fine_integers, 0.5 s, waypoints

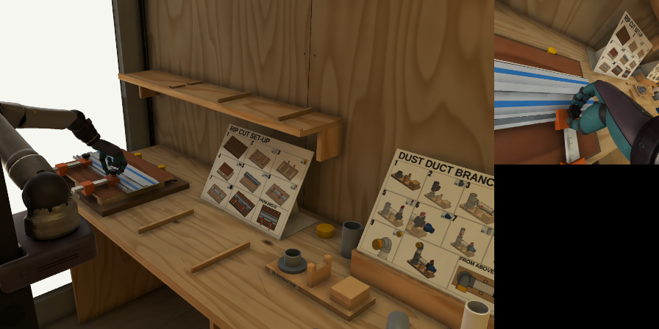R 436 382 103, -1 0 -100, 83 -55 -1, 25, tips 15 26 125, 24 66 126, 6 65 125, -10 41 61, -21 40 55. Base. Camera -333 -1229 811, 62 69 -37, 74 -67 -1
43591,38236,10329,-27626,-14855,67,2502,1495,2562,12490,2405,6582,12564,615,6547,12474,-962,4124,6134,-2129,4013,5543,0,0,0

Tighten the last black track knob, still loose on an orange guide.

43629,38205,10235,-31423,-1731,81,1002,1522,3049,12414,2386,6351,12495,665,6494,12446,-976,4044,6189,-2101,4010,5532,-5,-23,2
